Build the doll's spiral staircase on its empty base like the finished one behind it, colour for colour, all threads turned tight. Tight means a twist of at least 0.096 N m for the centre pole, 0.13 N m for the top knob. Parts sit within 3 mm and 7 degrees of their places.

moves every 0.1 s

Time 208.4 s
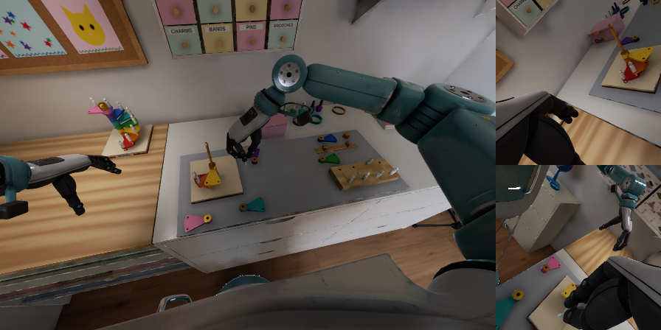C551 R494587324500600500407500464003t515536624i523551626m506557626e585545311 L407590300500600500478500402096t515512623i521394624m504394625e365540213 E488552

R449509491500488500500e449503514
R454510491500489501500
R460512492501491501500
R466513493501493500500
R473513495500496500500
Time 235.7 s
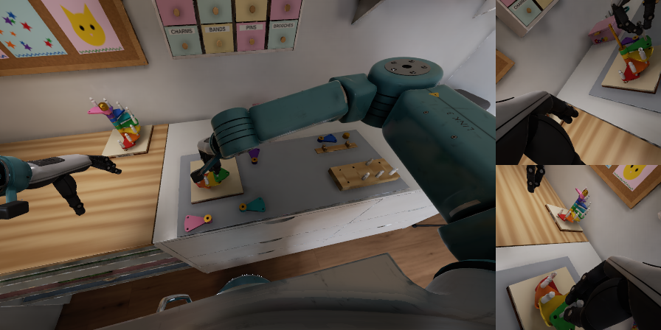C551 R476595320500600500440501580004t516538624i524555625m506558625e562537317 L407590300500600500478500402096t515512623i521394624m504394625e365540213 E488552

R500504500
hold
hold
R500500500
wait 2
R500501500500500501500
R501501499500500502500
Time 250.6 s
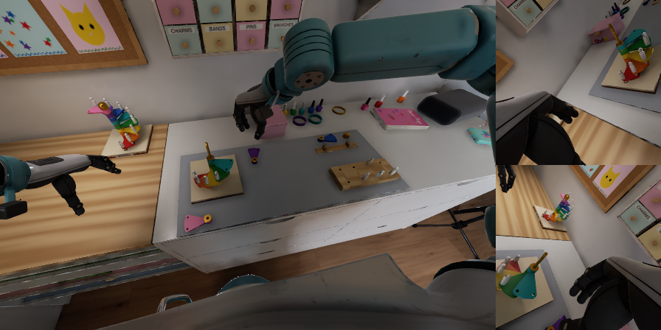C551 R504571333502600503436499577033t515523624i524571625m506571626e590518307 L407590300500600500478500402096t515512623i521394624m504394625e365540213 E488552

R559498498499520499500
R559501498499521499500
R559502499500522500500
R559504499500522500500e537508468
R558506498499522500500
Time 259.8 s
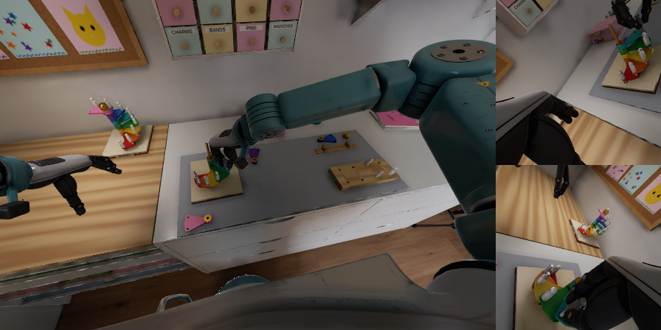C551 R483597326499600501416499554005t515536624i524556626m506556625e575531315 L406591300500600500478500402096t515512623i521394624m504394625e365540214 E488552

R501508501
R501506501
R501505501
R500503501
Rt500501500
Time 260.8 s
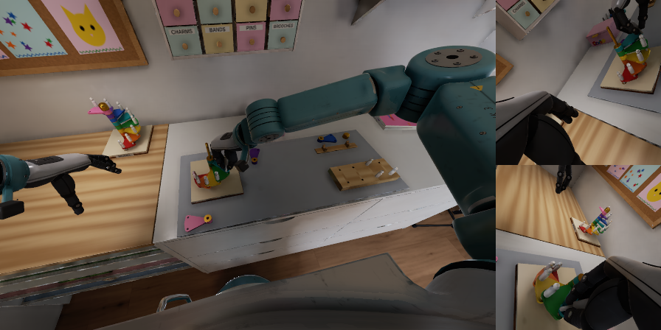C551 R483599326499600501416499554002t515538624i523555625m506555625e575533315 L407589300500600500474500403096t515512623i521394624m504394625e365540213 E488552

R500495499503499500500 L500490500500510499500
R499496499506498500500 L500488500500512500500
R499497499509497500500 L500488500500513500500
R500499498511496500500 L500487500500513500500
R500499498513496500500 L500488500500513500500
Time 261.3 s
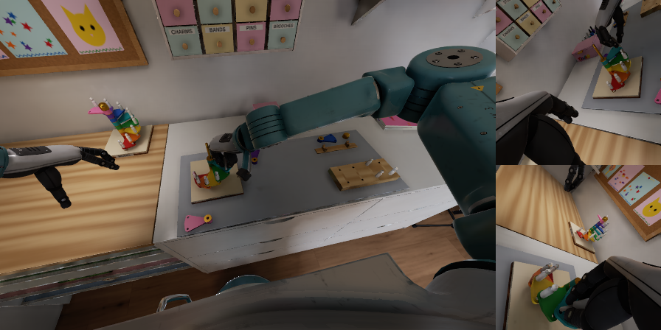C551 R483597326499599513414492550002t515538624i523555625m506555625e576533315 L407584300500600500455500411096t515512623i521394624m504394625e365539214 E488552

R500499498513496500500 L500488500500513500500
R500499498513496501500 L500487501500512500500
R500501498513495501500e500504500 L500488500500512500500
R500501498512495500500 L500489500500511500500
R499500498512496500500 L500491500500508500500
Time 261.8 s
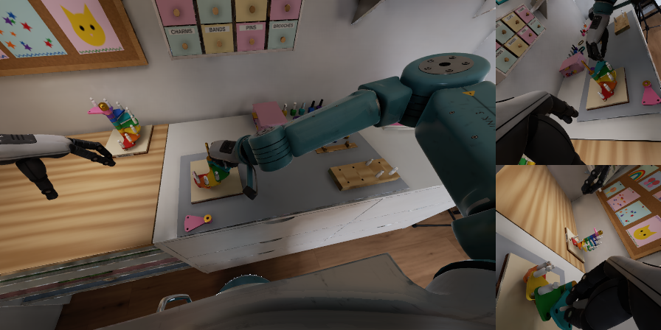C551 R483597326496592538410480538002t515538624i523555625m506555625e576535315 L407576300500600500435500424096t515512623i521394624m504394625e365540217 E488552

R500501497511497500500 L500494500500506500500
R500501498509497501500
R500501499506498500500
R500501500503499500500
hold
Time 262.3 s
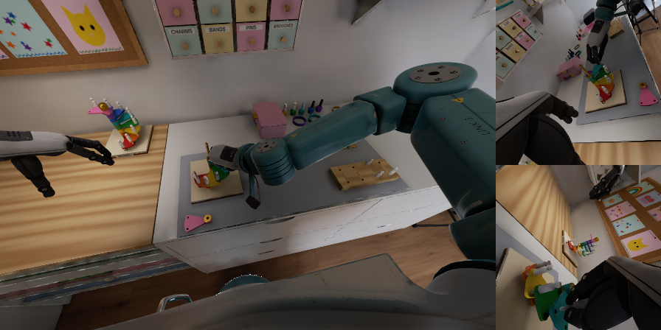C551 R483597326493587549409475532002t515538624i523555625m506555625e575539315 L407575300500600500432500427096t515512623i521394624m504394625e365540218 E488552

R500500500
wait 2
R500501500
R501502500499500499500
R501503500
R500503501
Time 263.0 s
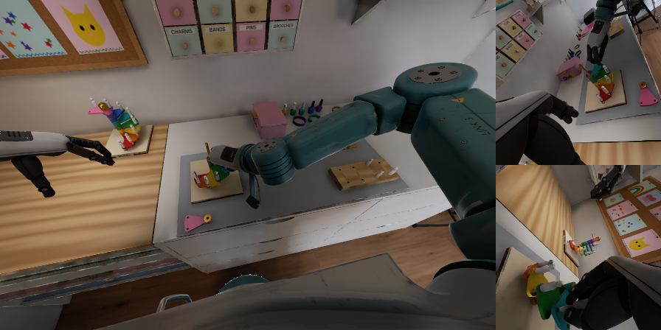C551 R483598326494588548408476532002t515538624i523555625m506555625e576539315 L407575300500600500432500426096t515512623i521394624m504394625e365540218 E488552

Rt500502500
hold
hold
Ri500498500m500499500
R500501500
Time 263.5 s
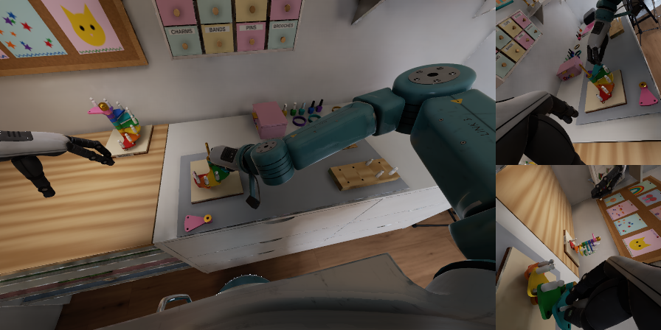C551 R483598326494588548408476532002t515538624i524555626m506555625e575539315 L407575300500600500432500426096t515512623i521394624m504394625e365540218 E488552

R500502500
R500503500t500502499i500498499m500498499
R501503500t500503499
R501504500
Rm500499500
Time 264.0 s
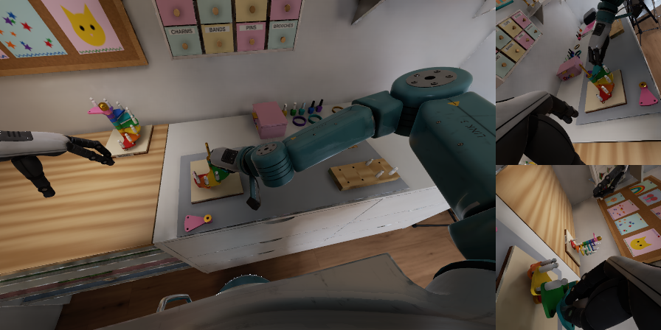C551 R483600326494588548408476532000t515539624i524555625m506553625e576540315 L407575300500600500432500426096t515512623i521394624m504394625e365540218 E488552

R500503501
hold
R500502500
hold
hold
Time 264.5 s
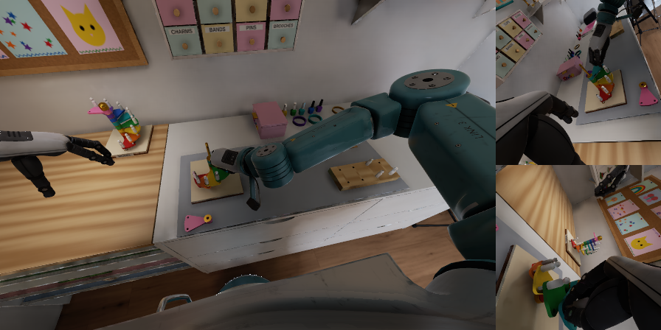C551 R483601326494588548408476532000t515539624i524555625m506553625e576541315 L407575300500600500432500426096t515512623i521394624m504394625e365540218 E488552

hold
Rt500501500
Rt501500500i500499500
Rt500499500i500501500m500501500
Rt500498500i500502500m500502500
Rt500497500i500503500m500503500
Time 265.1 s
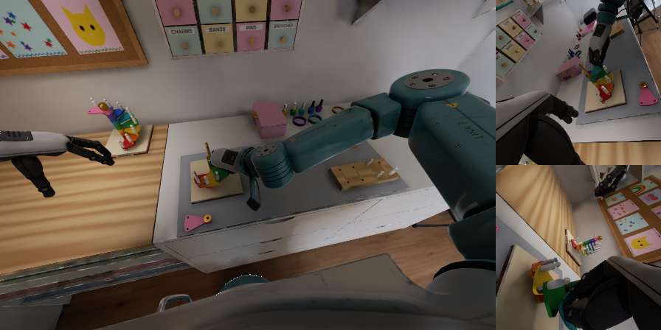C551 R483601326494588548408476532002t515537624i524555625m506554625e576541315 L407575300500600500432500426096t515512623i521394624m504394625e365540218 E488552

Rt500497500i500504500m500504500
Rt500493500i500508500m500509500
hold
hold
hold
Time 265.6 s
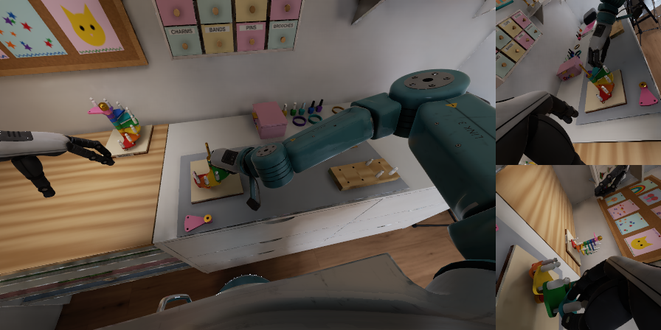C551 R483601326494588548408476532018t515530624i524564625m506563625e576541315 L407575300500600500432500426096t515512623i521394624m504394625e365540218 E488552

hold
hold
R500499500
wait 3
R500499500
hold
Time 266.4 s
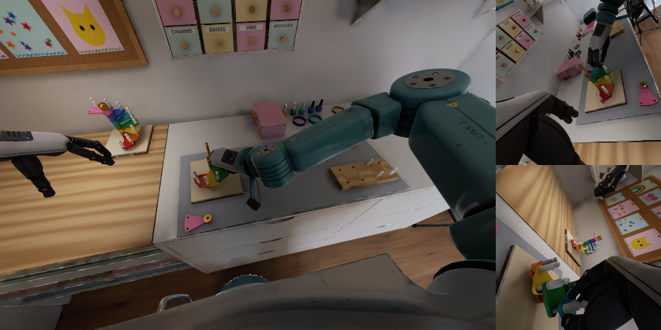C551 R483600326494588548408476532019t515530624i524564625m506564625e576541315 L407575300500600500432500426096t515512623i521394624m504394625e365540218 E488552

hold
hold
R500498500t500494500i500506500m500506500
R500497500
R500493500
R500489500
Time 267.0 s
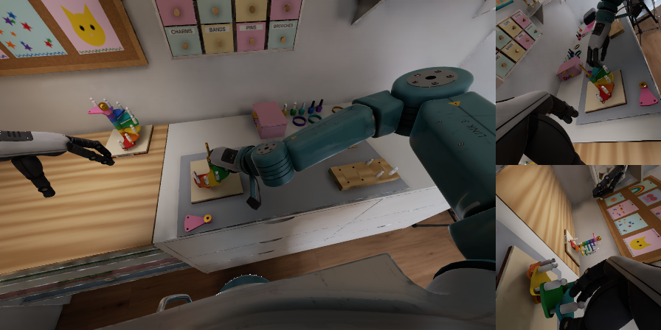C551 R483599326494588548408476532030t515524624i524570625m506569625e576540315 L407575300500600500432500426096t515512623i521394624m504394625e365540218 E488552

R500484501
R502480501e501482499
R510478506500501500500
R520480512499503500500
R533485521497505500500
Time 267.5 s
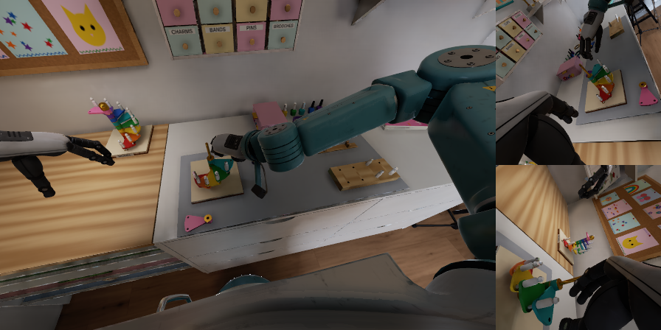C551 R488589329495588548409476534031t515524624i524570625m506570625e581532313 L407576300500600500432500426096t515512623i521394624m504394625e365540218 E488552

R543491527495506499500
R548496530494509499500e541490480
R549499531493511500500e536492479
R549502532493511500500e532495479
R549504532492512500500e526497481
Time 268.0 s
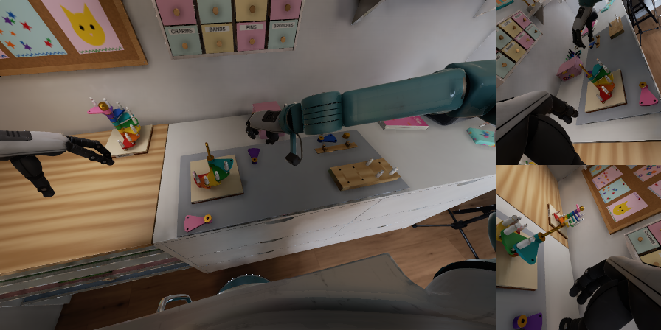C551 R512587344502593538416481551031t515524624i524570625m506570625e602527303 L407575300500600500432500426096t515512623i521394624m504394625e365540218 E488552

R550506532492513501500e523499482
R549507532491514501500
R549509531491514501500
R549511531492514502500
R549513531492514503500
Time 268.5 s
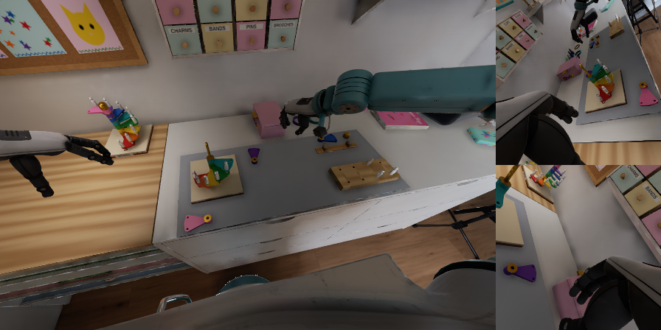C551 R539591360507598521432489573031t515524624i524570625m506570625e611528295 L407575300500600500432500426096t515512623i521394624m504394625e365540218 E488552

R549514531492514503500e504501496
R548516531492513503500
R547519530493512503500
R546523528494511503500
R543525527495510503500
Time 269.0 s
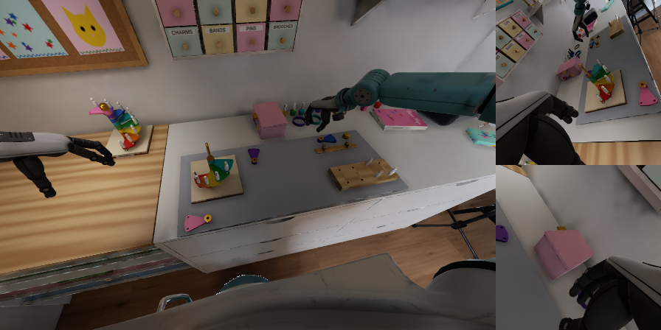C551 R564601376504600505451497587031t515524624i524570625m506570625e612532295 L407576300500600500432500426096t515512623i521394624m504394625e365540218 E488552

R537527523496509503500
R531527519497507502500
R523526514499504501500
R516524510500502501500
R509521506500501500500
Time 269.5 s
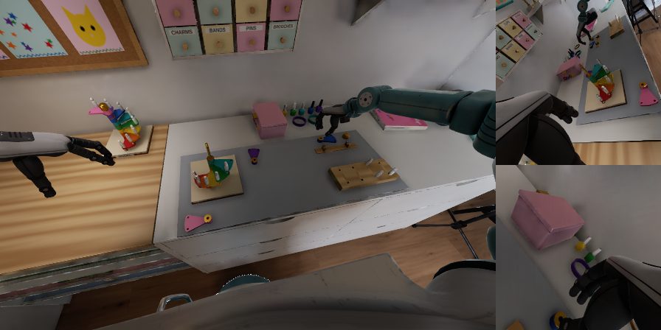C551 R579615385500600500460500592031t515524624i524570625m506570625e607541299 L407576300500600500432500426096t515512623i521394624m504394625e365540218 E488552

R504517503
R502511501
R501505500
hold
hold
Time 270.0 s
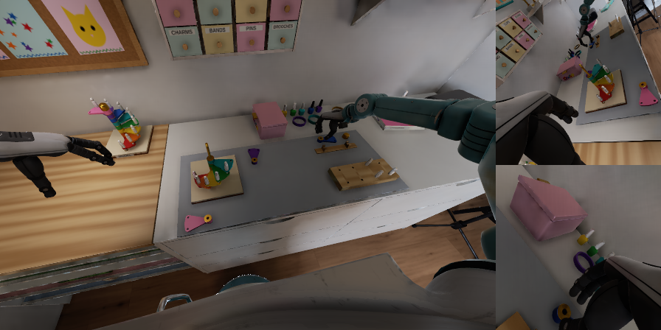C551 R580621386501600500461500592031t515524624i524570625m506570625e605544300 L406576300500600500432500426096t515512623i521394624m504394625e365540218 E488552

R499504501
R500509501500501500500
R500513500e496504504
R501515500
R500512501
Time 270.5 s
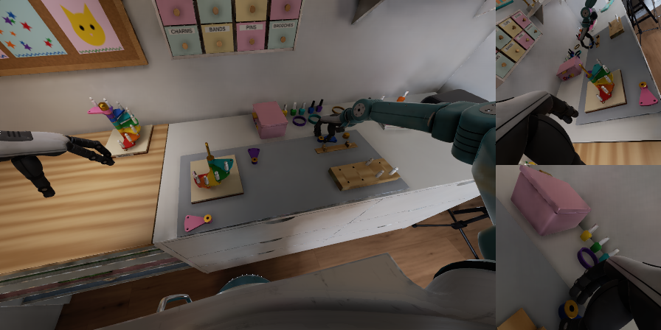C551 R580626386501600500461500592031t515524624i524570625m506570625e604546301 L407575300500600500432500426096t515512623i521394624m504394625e365540218 E488552

R500508500
hold
hold
hold
Rt500504500i500495500m500495500
R500500500
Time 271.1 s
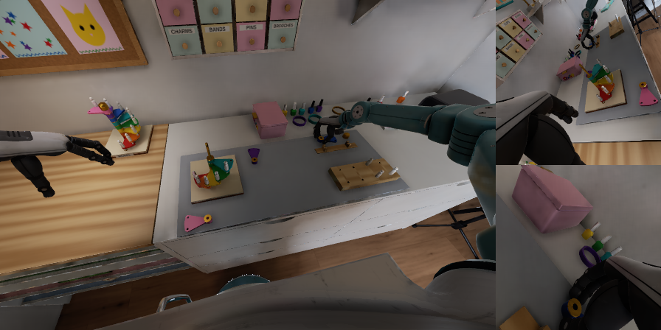C551 R580627386501600500461500592030t515524624i524569625m506569625e603547301 L407575300500600500432500426096t515512623i521394624m504394625e365540218 E488552

Ri500495500m500495500
Rt500503500i500495500m500495500
Ri500495500m500495500
Rt500503501i500495500m500495500
Rt500498501i499499500m500495500
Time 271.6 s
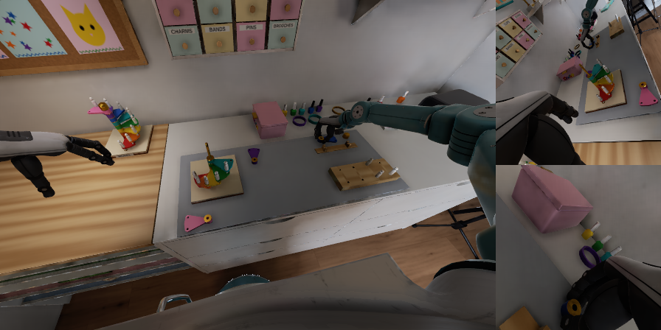C551 R580627386501600500462500592018t515528625i524562626m506561625e603547301 L407575300500600500432500426096t515512623i521394624m504394625e365540218 E488552

Rt500502499i499499499m500500499
Rt501507498i499497499m500499499
Rt501509498
Ri500496499m500498499
Rt500507498i499494498m500497499
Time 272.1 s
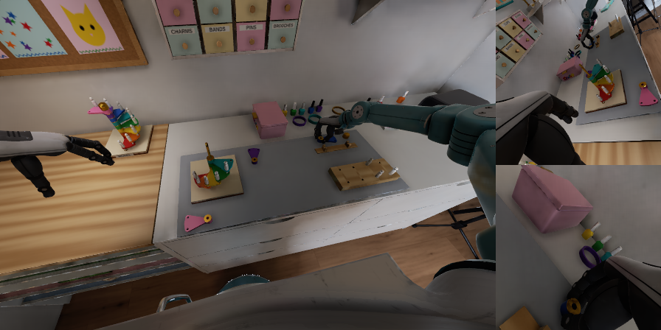C551 R580627386501600500461500592016t515530624i524562626m506560625e603547301 L407575300500600500432500426096t515512623i521394624m504394625e365540218 E488552

Rt500507498m500496499
Rt501508498
Rm500497499
R500498500
R499494500t501509498i499494499
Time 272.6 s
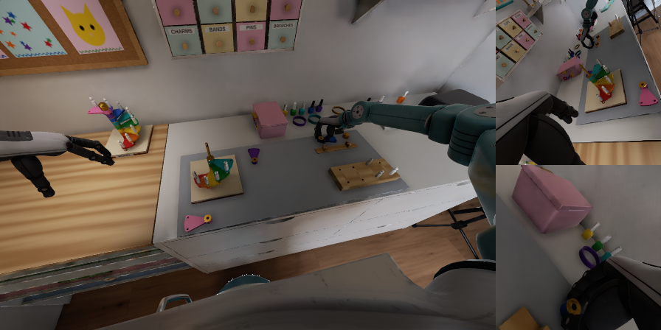C551 R580626386501600500462500592016t515529624i524561625m507559625e603547301 L407575300500600500432500426096t515512623i521394624m504394625e365540218 E488552

R496483498
R491469496
R484458493
R477453490e510469493
R470453487e507468493
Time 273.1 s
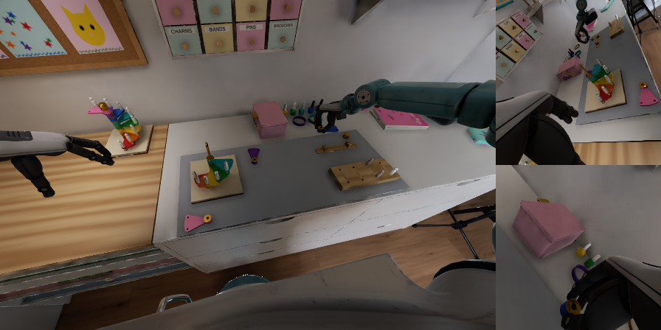C551 R572607382501600500461500592016t515529624i524561626m507559625e608536298 L407575300500600500432500426096t515512623i521394624m504394625e365540218 E488552

R464456484
R460460482
R456464481
R453468480
R451472479e489481505
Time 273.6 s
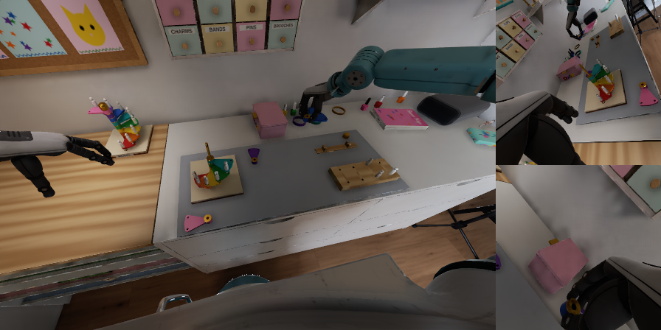C551 R549588372501600501462500592016t515530624i524561626m507559625e608524297 L407575300500600500432500426096t515512623i521394624m504394625e365540218 E488552

R450475478e483480509
R449478478e480480510
R448481477
R448483477
R447485477
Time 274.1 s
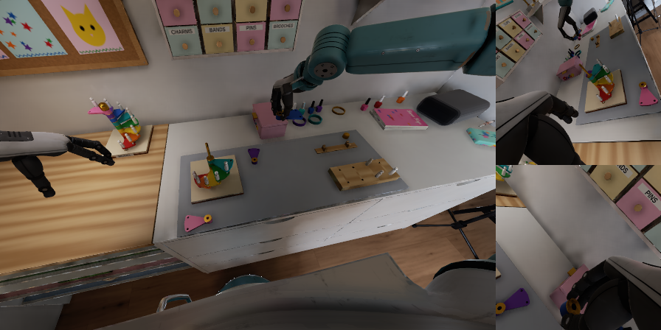C551 R522577360501600500462500592016t515530624i524561626m507559625e596515303 L407576300500600500432500426096t515512623i521394624m504394625e365540218 E488552

R446487476e464484513
R446489476e460484512
R446492476e458487511
R447494477e456489509
R450496478
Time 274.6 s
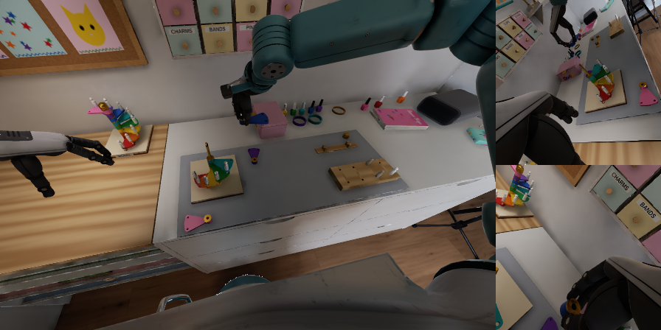C551 R494572347501600500462500592016t515530624i524561626m507559625e575507309 L407575300500600500432500426096t515512623i521394624m504394625e365540218 E488552

R454498479
R460501482
R466503485
R472505488e472499500
R478507490
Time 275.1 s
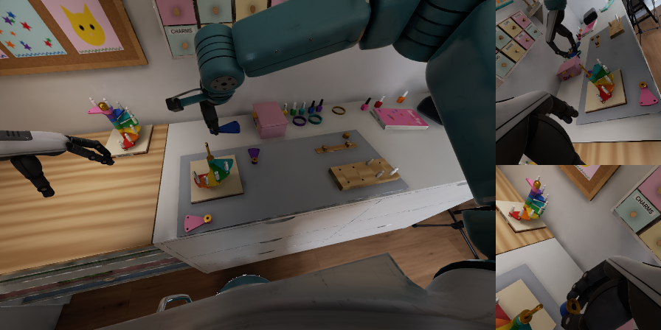C551 R476573339501600500462500592016t515530624i524561626m507559625e556506311 L407575300500600500432500426096t515512623i521394624m504394625e365540218 E488552

R486509493
R492511497
R497510499t502509498m500498500
R499506500
hold
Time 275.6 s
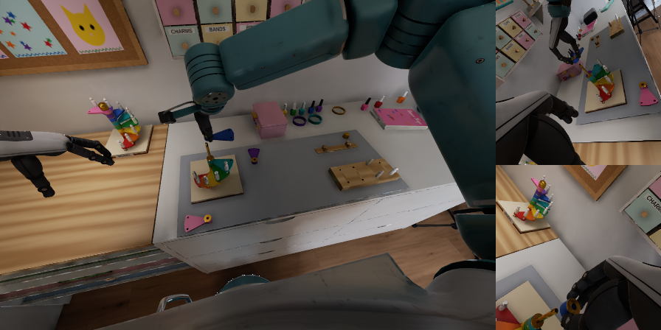C551 R471578337501600500462500592016t515530624i524561626m507560626e551509311 L407575300500600500432500426096t515512623i521394624m504394625e365540218 E488552

hold
hold
R499501498501500499500
R497502497502500498500
R495503495504501497500
R495503495505501497500
